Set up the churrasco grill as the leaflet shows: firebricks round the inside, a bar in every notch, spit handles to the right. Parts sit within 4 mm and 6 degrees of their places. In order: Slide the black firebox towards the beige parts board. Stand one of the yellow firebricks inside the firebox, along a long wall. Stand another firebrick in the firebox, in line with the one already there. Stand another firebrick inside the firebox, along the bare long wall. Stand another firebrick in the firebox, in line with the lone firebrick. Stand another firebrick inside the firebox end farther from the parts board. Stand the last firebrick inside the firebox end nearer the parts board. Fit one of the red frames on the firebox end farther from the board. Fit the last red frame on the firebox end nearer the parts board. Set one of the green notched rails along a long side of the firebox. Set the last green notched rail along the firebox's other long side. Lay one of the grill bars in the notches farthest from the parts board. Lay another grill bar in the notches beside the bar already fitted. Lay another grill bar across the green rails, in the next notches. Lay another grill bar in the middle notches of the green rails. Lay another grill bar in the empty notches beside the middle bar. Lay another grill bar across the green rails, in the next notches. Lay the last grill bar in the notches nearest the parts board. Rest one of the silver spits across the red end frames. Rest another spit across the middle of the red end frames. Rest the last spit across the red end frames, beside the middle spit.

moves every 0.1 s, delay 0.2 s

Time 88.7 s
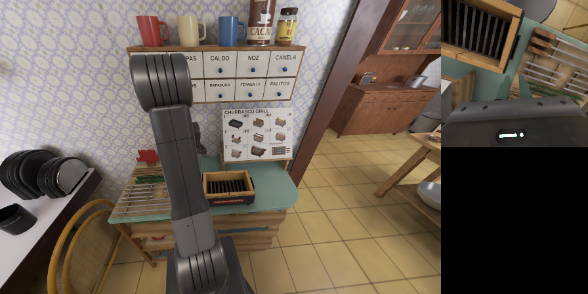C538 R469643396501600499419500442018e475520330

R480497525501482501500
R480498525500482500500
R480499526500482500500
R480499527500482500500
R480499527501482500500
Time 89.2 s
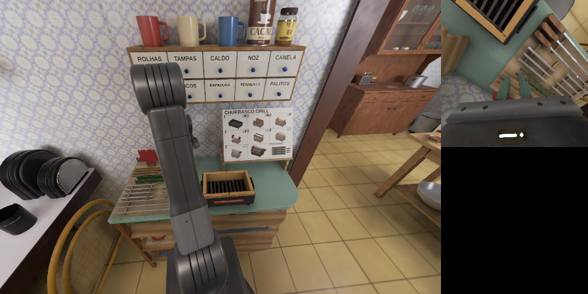C538 R459642409500600499441500419018e469526339

R479500528501482501500
R478501528500482501500
R479502529500482500500
R479502530501481500500
R478503530501482500500
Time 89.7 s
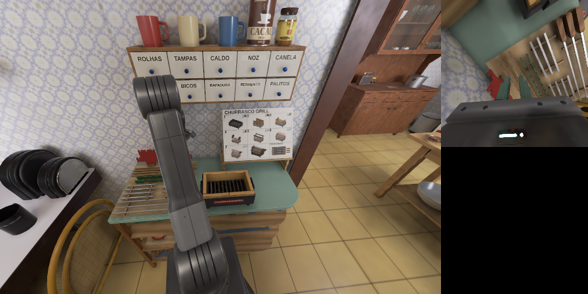C538 R447643425500600499472499404018e462535349

R478504530500483501500
R481505527500484501500
R487507520501488500500
R492506512501493500500
hold
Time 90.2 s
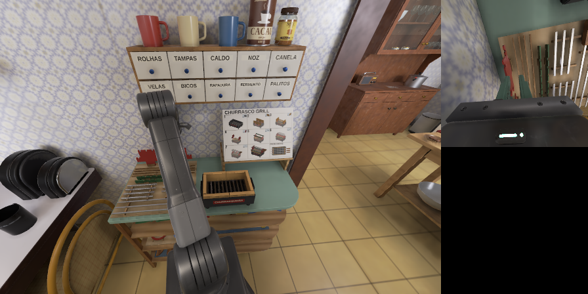C538 R435645440500600499505499400018e455548360

R500500501
R501499499
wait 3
R501499499
hold
hold
R501507499
R501515499
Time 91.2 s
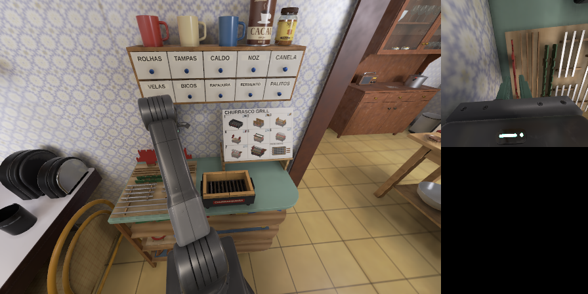C538 R434647443500600500509500400018e455550361

R500520499
R500521499
R501517499
R501512499
hold
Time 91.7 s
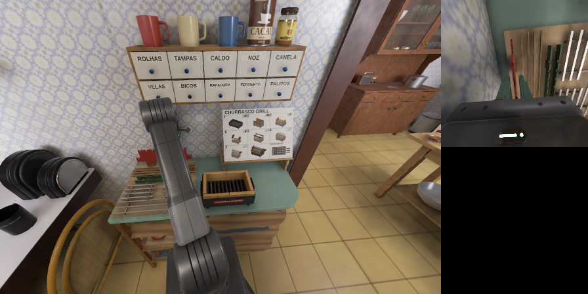C538 R434657443500600500509500400018e454553363

R500501499
R501499499500499500482
hold
hold
hold
